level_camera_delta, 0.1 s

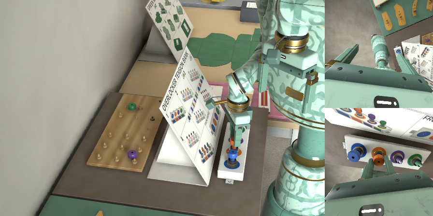R 227 1000 1411, 0 100 0, -20 0 98, 30. L 265 612 1026, 0 100 0, -66 0 75, 110. Base. Camera 1080, 0 53 85, 100 1 0

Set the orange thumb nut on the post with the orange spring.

R499500498500560501491 L499500499500500500500 B500500500
